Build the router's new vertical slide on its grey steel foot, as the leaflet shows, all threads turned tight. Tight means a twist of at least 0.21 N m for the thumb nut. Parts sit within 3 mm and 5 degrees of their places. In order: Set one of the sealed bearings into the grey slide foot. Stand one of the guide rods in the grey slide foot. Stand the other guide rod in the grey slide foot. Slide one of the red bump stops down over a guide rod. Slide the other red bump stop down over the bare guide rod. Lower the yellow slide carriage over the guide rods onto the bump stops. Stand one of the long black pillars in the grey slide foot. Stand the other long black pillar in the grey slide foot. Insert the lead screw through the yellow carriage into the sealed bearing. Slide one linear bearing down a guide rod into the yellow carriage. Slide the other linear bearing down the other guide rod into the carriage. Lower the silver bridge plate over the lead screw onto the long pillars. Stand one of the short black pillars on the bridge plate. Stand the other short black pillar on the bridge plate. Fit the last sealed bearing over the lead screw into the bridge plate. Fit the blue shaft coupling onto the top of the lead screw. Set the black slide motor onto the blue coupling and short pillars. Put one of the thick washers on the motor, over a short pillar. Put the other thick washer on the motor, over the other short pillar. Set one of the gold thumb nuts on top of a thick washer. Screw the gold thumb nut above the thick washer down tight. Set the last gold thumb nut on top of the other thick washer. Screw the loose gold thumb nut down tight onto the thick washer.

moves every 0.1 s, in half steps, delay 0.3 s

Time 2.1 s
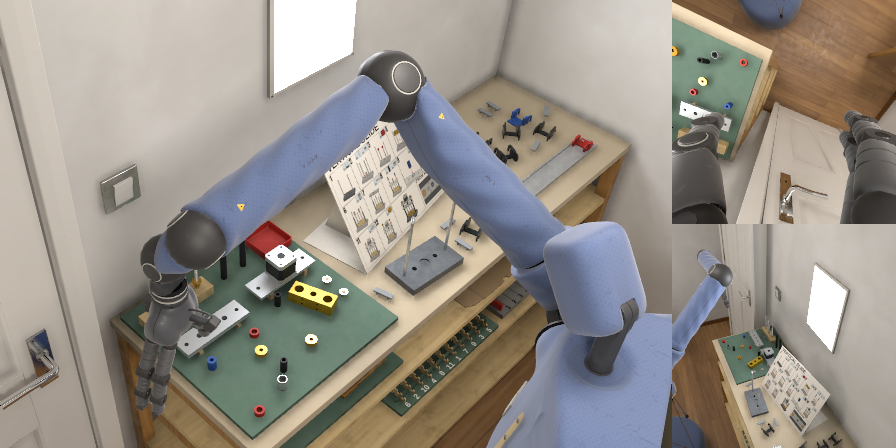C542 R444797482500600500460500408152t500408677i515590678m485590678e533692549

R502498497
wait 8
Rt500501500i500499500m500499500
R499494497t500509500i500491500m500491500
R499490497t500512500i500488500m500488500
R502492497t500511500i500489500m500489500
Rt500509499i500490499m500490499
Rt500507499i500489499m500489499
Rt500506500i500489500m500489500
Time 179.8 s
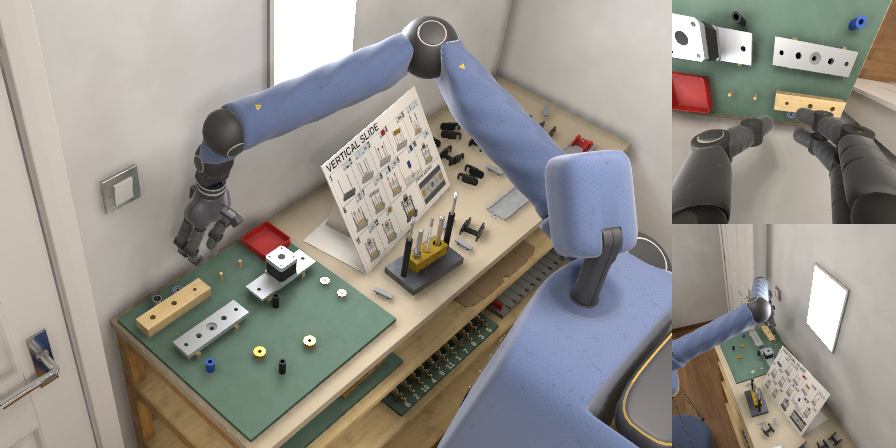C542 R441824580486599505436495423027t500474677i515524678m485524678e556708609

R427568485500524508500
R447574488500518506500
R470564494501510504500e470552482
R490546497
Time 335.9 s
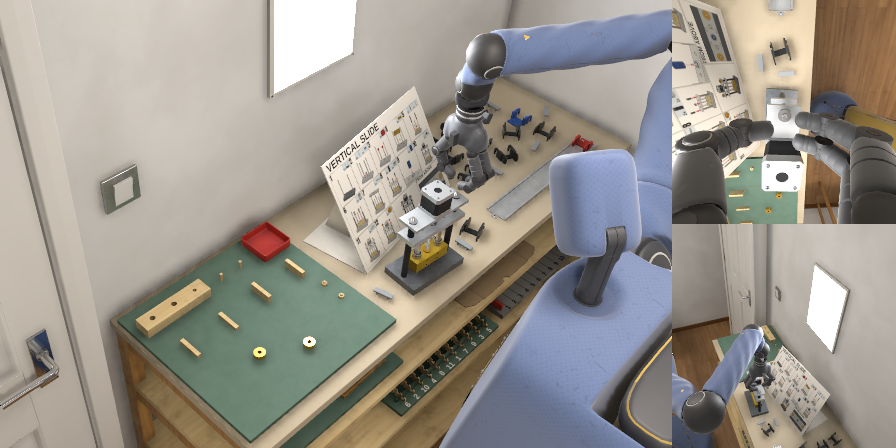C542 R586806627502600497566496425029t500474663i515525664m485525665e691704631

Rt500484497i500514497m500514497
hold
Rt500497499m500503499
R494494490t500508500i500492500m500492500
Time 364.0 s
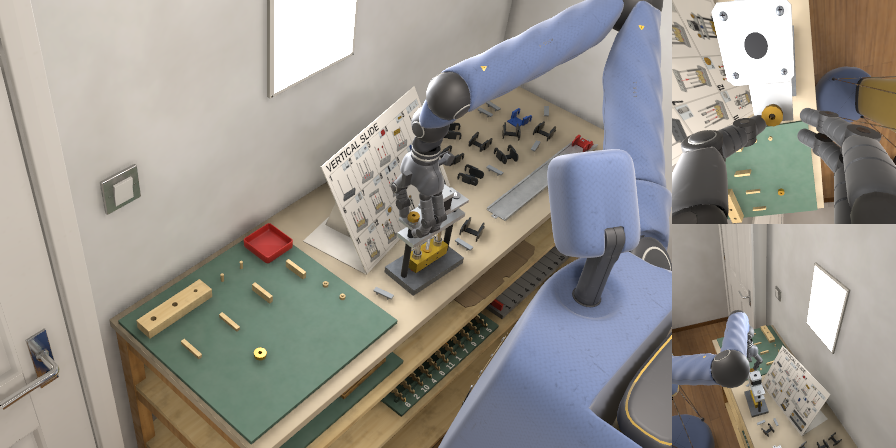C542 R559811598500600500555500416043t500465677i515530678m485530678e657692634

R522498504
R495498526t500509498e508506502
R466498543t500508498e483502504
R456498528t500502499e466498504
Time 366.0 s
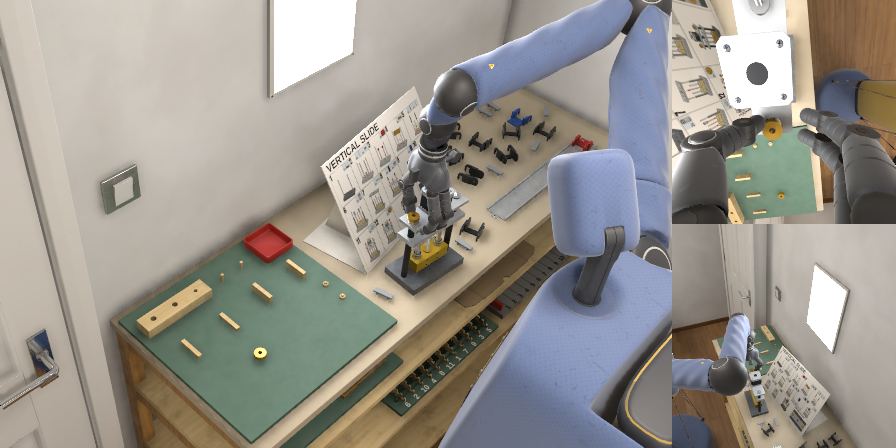C542 R564811600500600500555500416044t500464677i515530678m485530678e663695634

R461498498t500497501
R468500481
R476498471t500497501m500494499
R498498452m500498499e490494497
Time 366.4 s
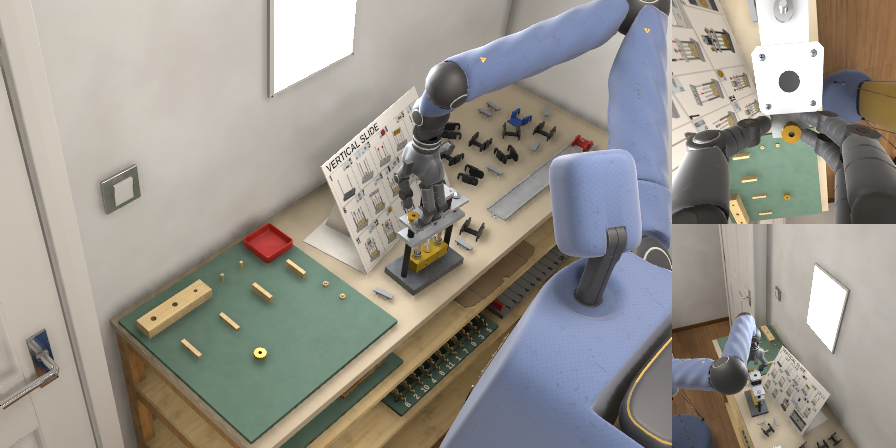C542 R559811607500600499555499416038t500472676i515530678m485535679e660694634

R522498440t500499500i500494499m500499500e509494496
R528496462i500498500m500501501
R521496497m500501501
R517498515
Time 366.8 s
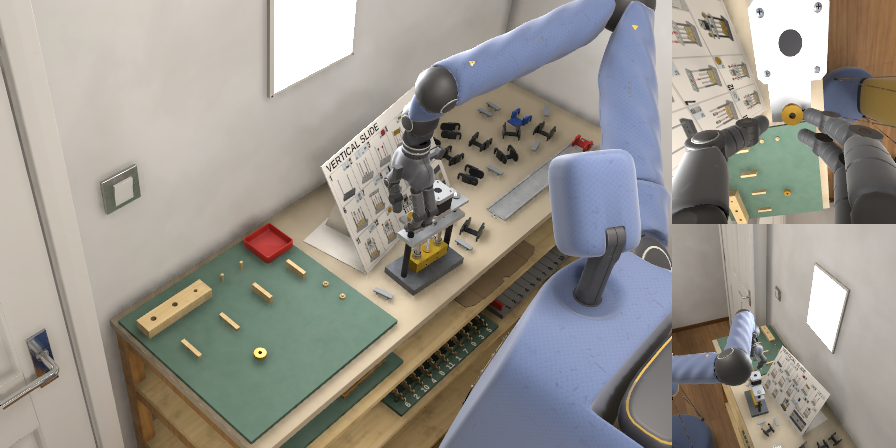C542 R555811601501600500555500416040t500468677i515532678m485530678e653692634

R519498515
R522498510t500504500
R524498504t500505499
R527498501t500506499
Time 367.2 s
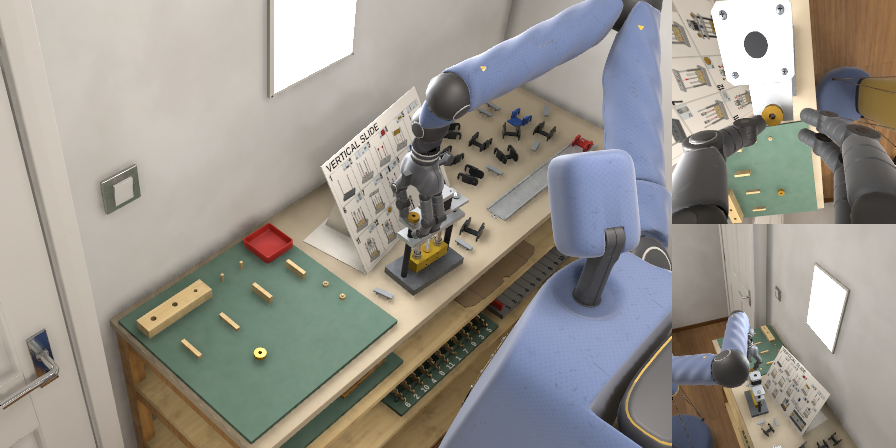C542 R559811598500600500555500416043t500465677i515530678m485531678e657693634

R522498504t500508498
R495498526t500509498e506508502
R466498543t500509498e483502504
R456498528t500502500
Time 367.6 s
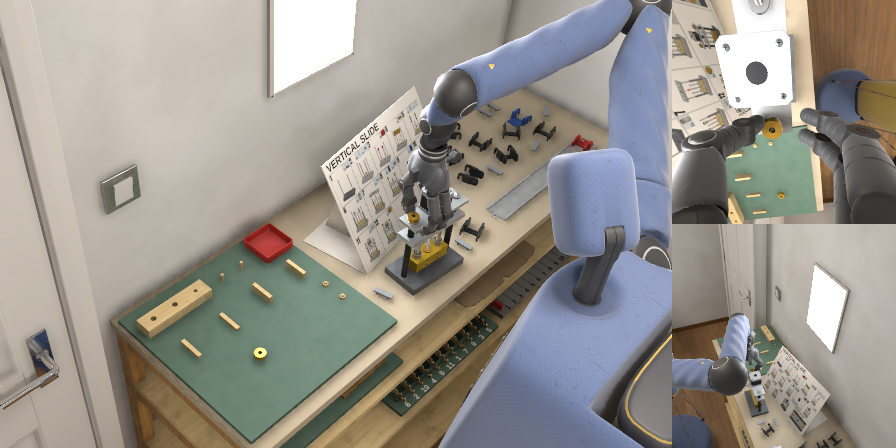C542 R564811600500600500555500416045t500463678i515530678m485531678e663695634

R463498499500498500500t500498501
R487496478502486501500t500496501m500495499
R509496471502476499500m500495498
R512496476500482500500m500498499
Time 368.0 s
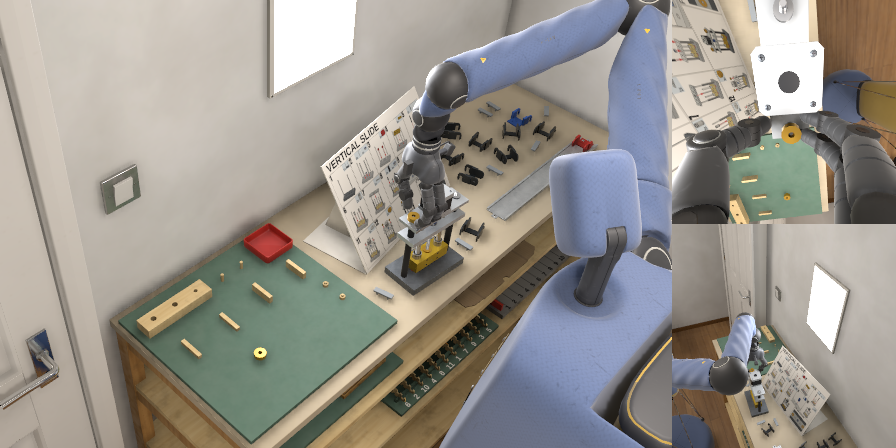C542 R559811607500600499555499416038t500472676i515530678m485535679e660695635

hold
hold
hold
R499498498501486498500
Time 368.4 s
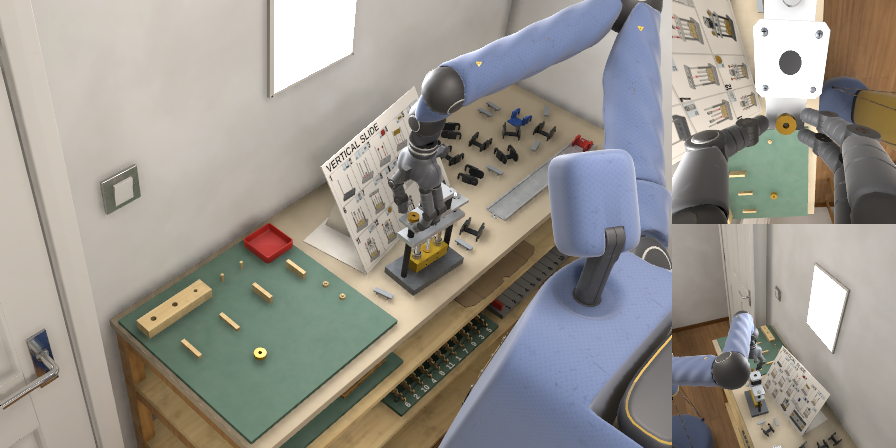C542 R559811602501600500564499423039t500469677i515531678m485530678e657693634

R499498498499474498500e497496497
R499496498499468498500
R499496498499468498500
R499498498499468498500
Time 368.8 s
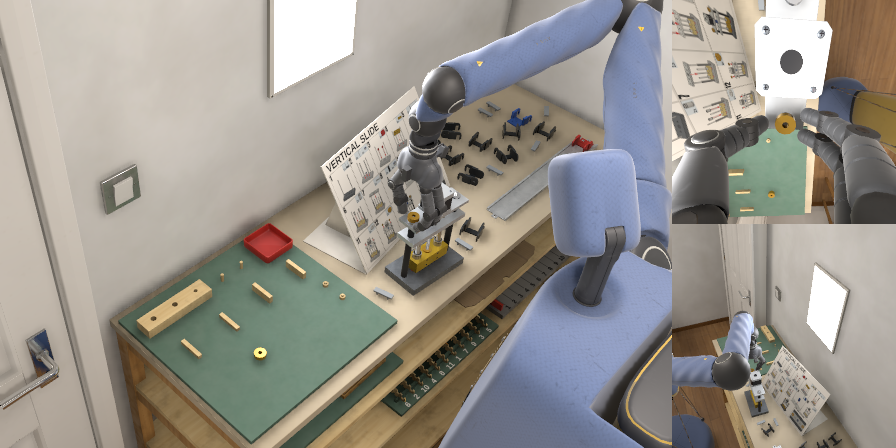C542 R558811602501600500568499426040t500468677i515531678m485530678e657694634

R499498498498470499500
R499498496500482500500
R501498496500494500500
hold
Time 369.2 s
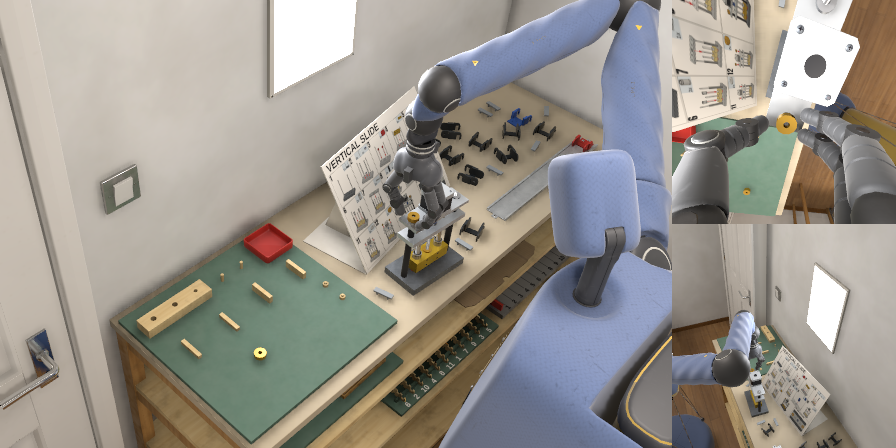C542 R558811603503600498583496444040t500468677i515531678m485530678e655692634

hold
Rt500504500i500495500m500497501
Rt500505500i500494500m500496501
Rt500505500i500494500m500495500
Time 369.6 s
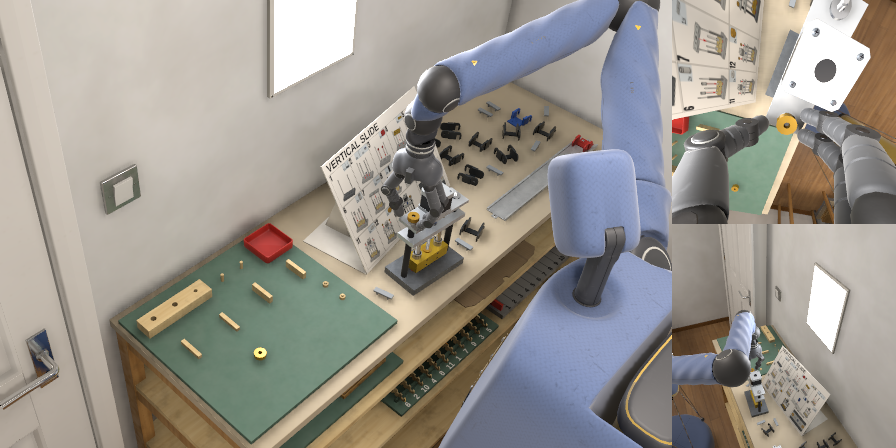C542 R558811603503600498587496452040t500468677i515531678m485530678e655692634

Rt500505500i500494500m500494500
Rt500505500i500494500m500494500
Rt500505500i500494500m500494500
Rt500505500i500494500m500494500
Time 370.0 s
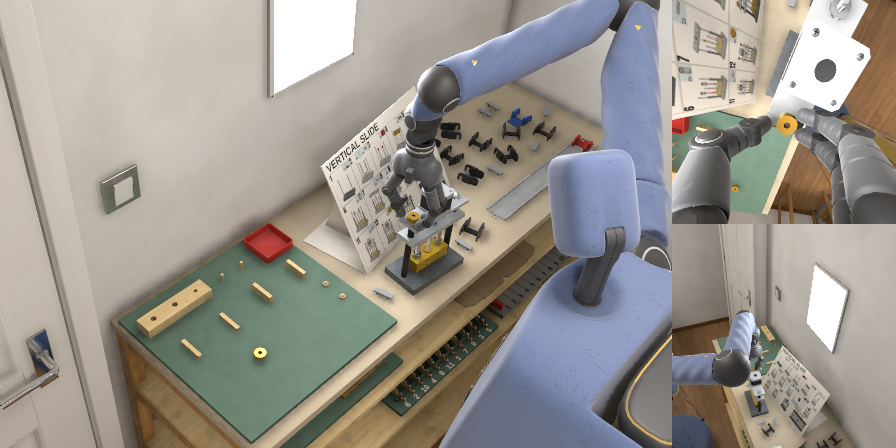C542 R558811603503600498587496452030t500473677i515525678m485526678e655692634

Rt500505500i500499500m500494500
Rt500501500i500498499m500499499
Rt500510496i500490496m500492497
Rt500520491i500481493m500484493
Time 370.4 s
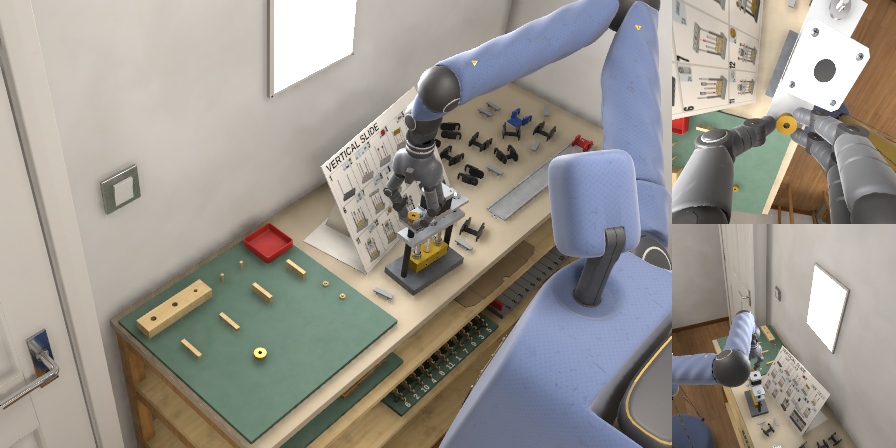C542 R558811603503600498587496451019t500479677i515520679m485519679e655692634

hold
Rt500520491i500482493
Rt500522490i500480492m500484494
Rt500525488i500478491m500482493
Rt500526487i500477490m500481492
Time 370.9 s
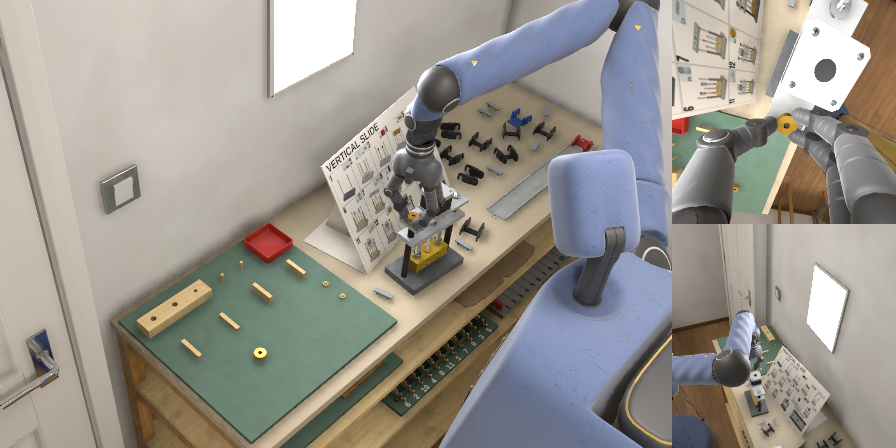C542 R558812603503600498587496451015t500481676i515519678m485517677e655692634

hold
R501494498500502500500
R501494498500514500500
R501496498500528500500
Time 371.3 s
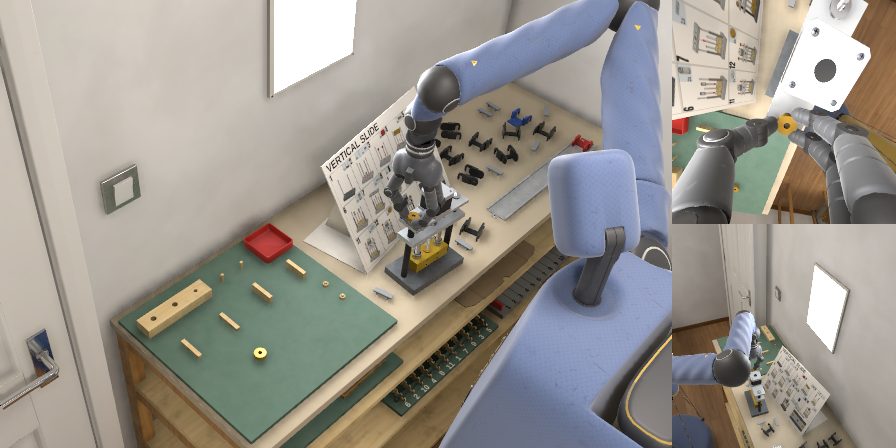C542 R558812603503600498587496451014t500481676i515518678m485516677e655692634

R501496498502534501500e508504502
R501494498502536501500
R501494496500536500500
R501496496500536500500
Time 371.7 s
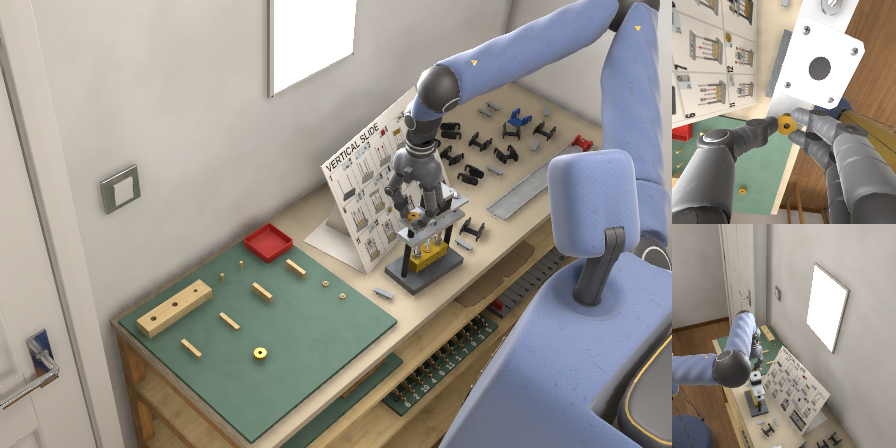C542 R558812603503600498582496442013t500482675i515518678m485517677e655693634

R501496496500536500500e510506503
R501494496500536500500
R501494496500536500500
R501496496500536500500
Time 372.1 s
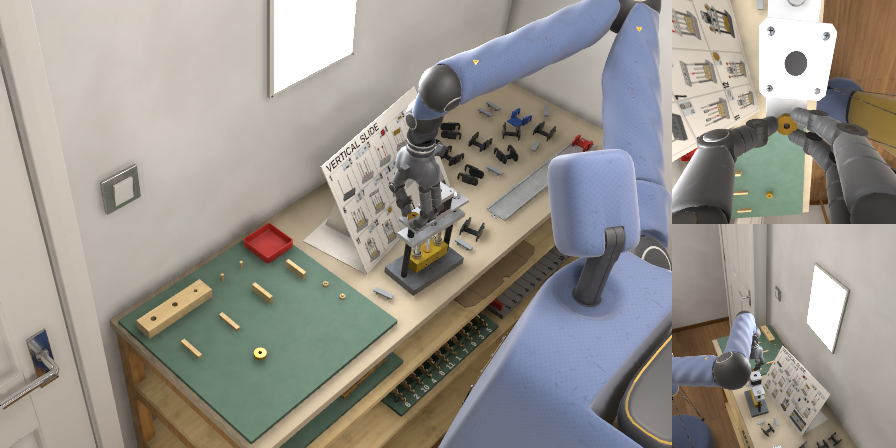C542 R558812603503600497563496423013t500482675i515518678m485517677e656694635

R501496496500536500500
R499494496500536500500e510506503
R499494496500534500500
R499494496500532500500
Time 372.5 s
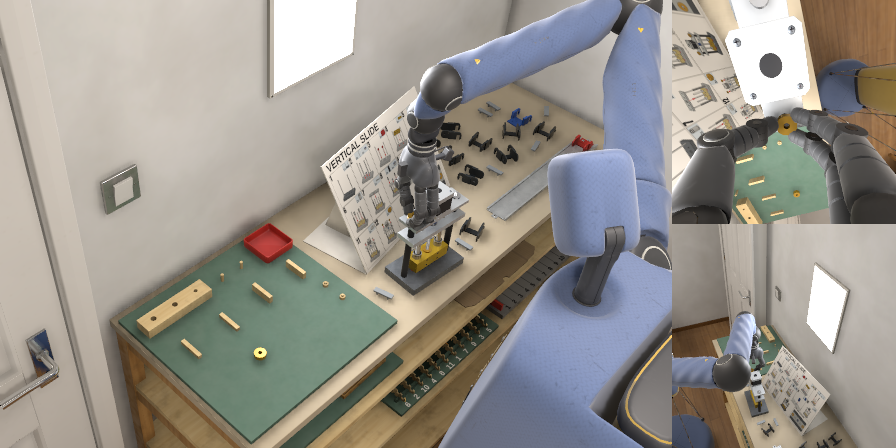C542 R559812603502600497540496409013t500482675i515518678m485517677e658695635

R499494496500522500500
hold
hold
Rt500519491i500484493m500486494
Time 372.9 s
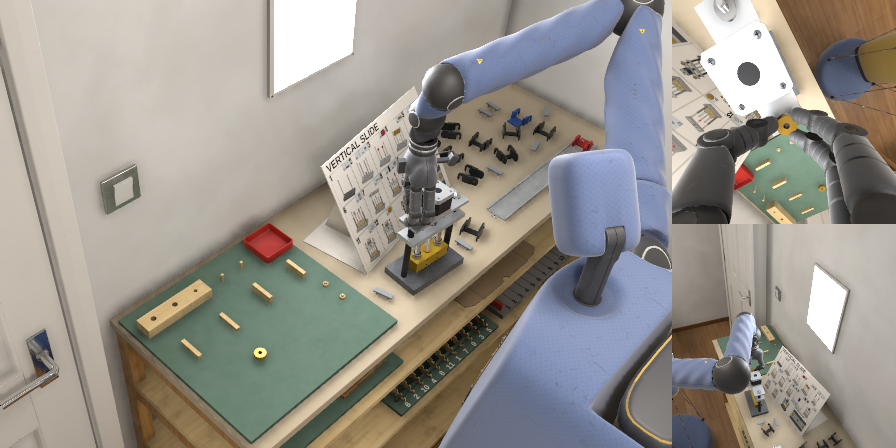C542 R559812603501600496516496401013t500482675i515517678m485517677e659696635

Rt500507497i500494498m500495498
Rt500499500i500501500m500501500
R499496496t500498500i500502500m500502500
Rt500497500i500503500m500503500
Rt500497500i500504500m500504500
Rt500494500i500507500m500507500
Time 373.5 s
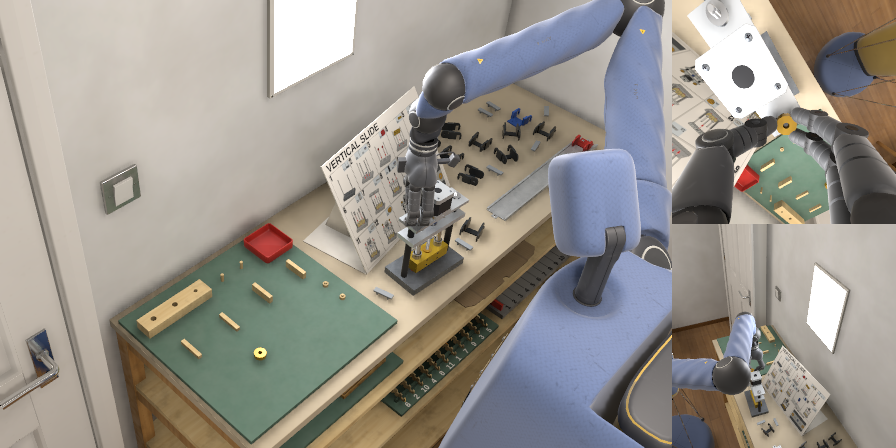C542 R559811603501600496512496401017t500479676i515519678m485518678e659696635

hold
Ri500503500
hold
hold
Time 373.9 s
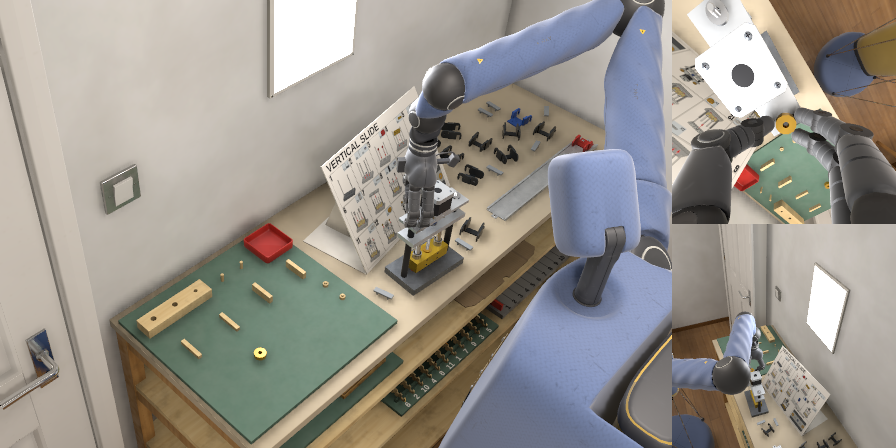C542 R559811603501600496512496401027t500475676i515524678m485523678e659696635

hold
R499496496502492501500
R499496496502482501500
R499496496500472500500e501498498
R499498496500466500500
R499498498500464500500
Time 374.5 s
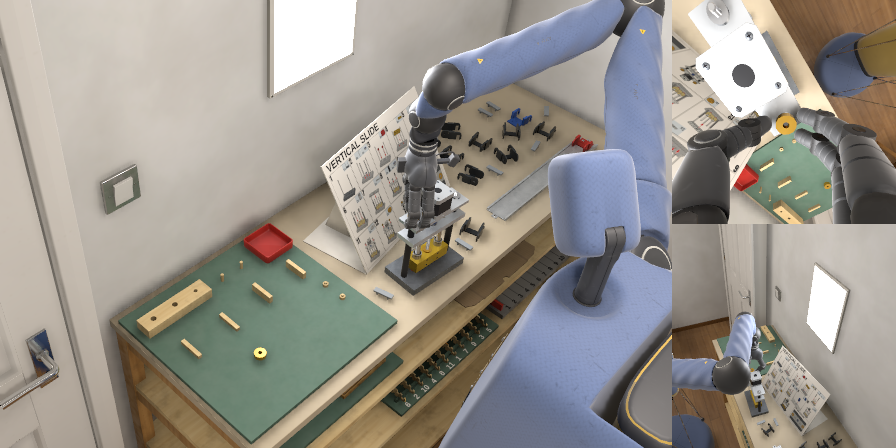C542 R559811603501600496515496401031t500472676i515526678m485526678e659696635

R499498498502464501500
R499498496502464501500e499496498
R501496496500462500500
R499496496500462500500
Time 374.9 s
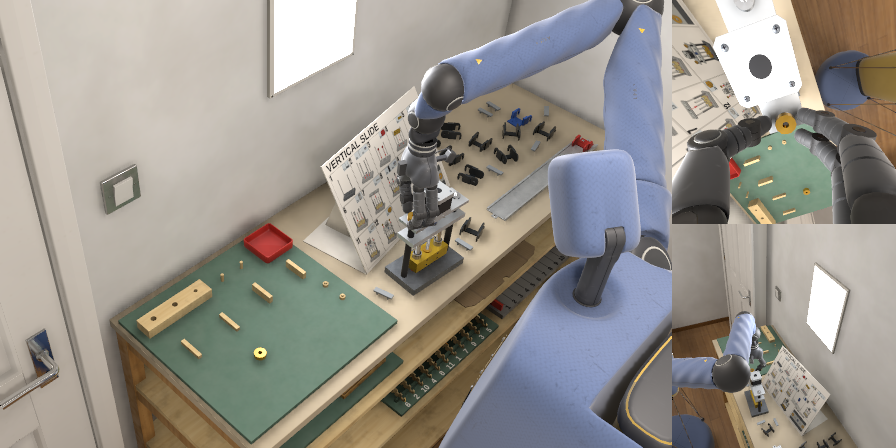C542 R558811603501600497537496407031t500472676i515526678m485526678e658695635

R499496496500464500500
R499498496500464500500
R499498498500464500500e497494497
R499496498500464500500
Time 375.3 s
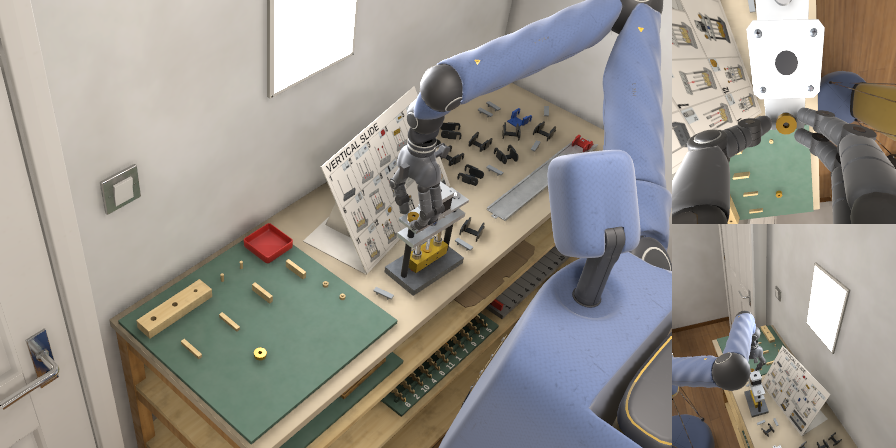C542 R558811603502600497562497421031t500472676i515526678m485526678e657694634

R499496496500468500500
R501498496501476498500
R501498496502484499500
hold
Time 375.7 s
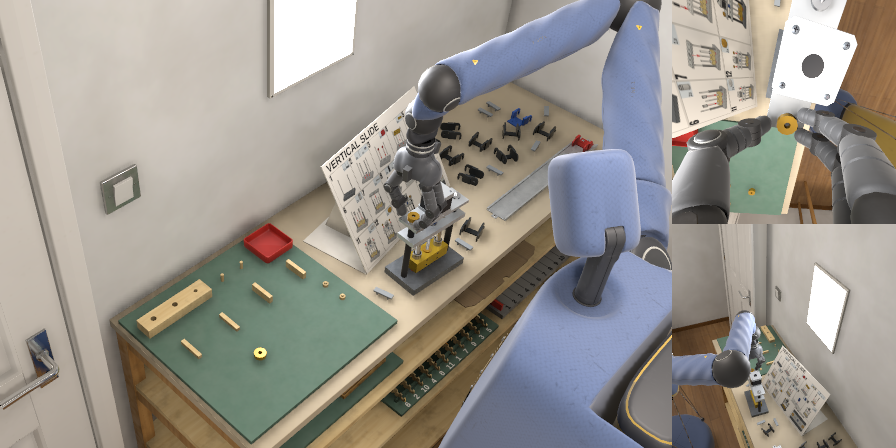C542 R558811603503600498581496441031t500472676i515526678m485526678e656692634

hold
hold
Rt500504501i500495500m500496501
hold
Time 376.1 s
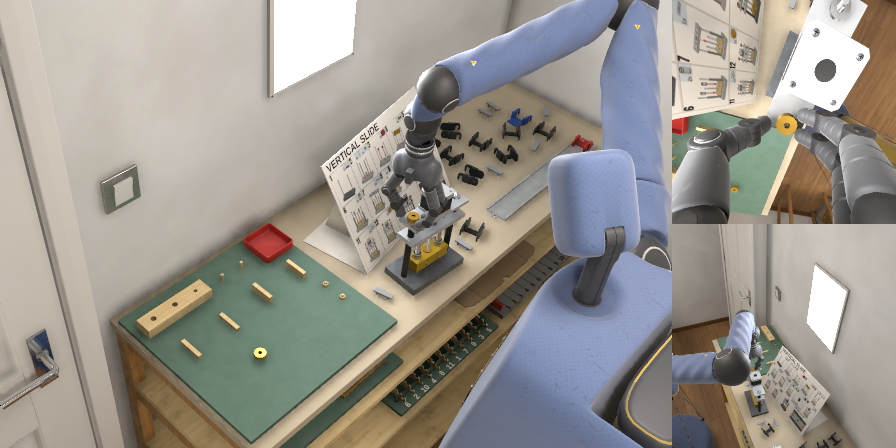C542 R558811603504600499588496452031t500472676i515526678m485526678e654692633

Rt500504500i500495500m500496500
Rt500505500i500494500m500494500
Rt500506500i500495500m500494500
Ri500499500
Rt500501499i500498499m500499499
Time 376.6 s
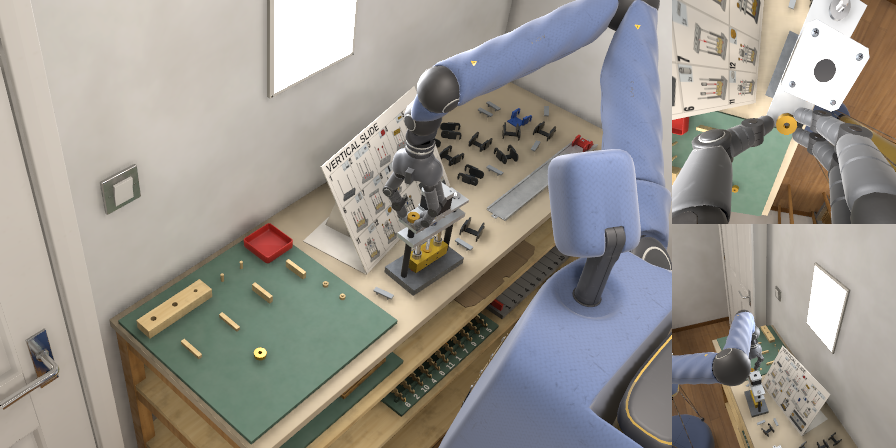C542 R558811603504600499587496452024t500476677i515522678m485522678e654692633

Rt500511495i500490496m500492496
Rt500520491i500481493m500484493
Ri500482493
Rt500520491i500482493m500485494
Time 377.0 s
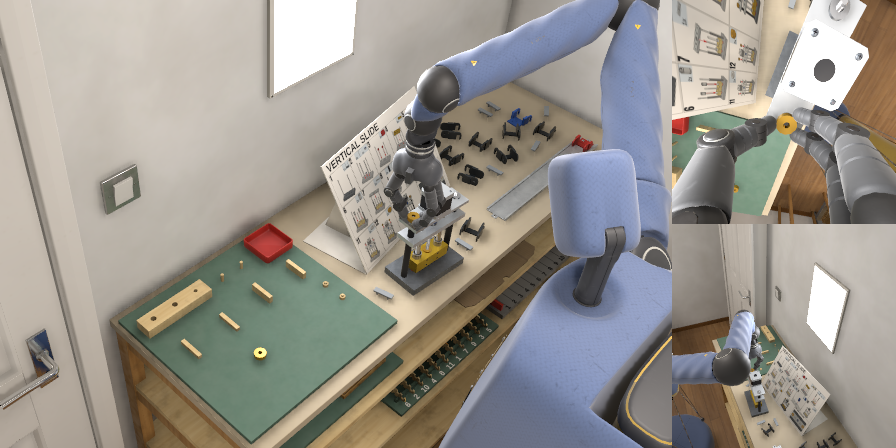C542 R558811603504600499587496451018t500479677i515520679m485519679e654692633

Rt500522489i500480492m500483493
Rt500525488i500478491m500481492
Rt500526487i500477490
hold
R501496498500508500500m500481492
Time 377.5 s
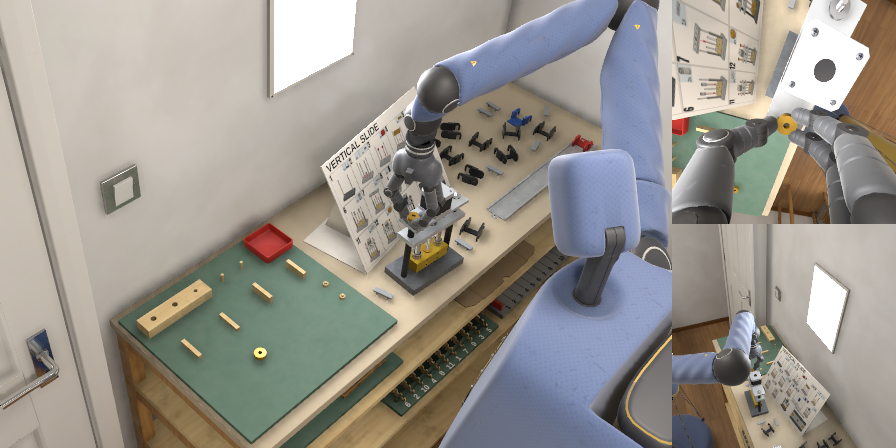C542 R558812603504600499587496451014t500481676i515519678m485517677e654692634

R501496498499522502500
R501496498499524502500
hold
hold
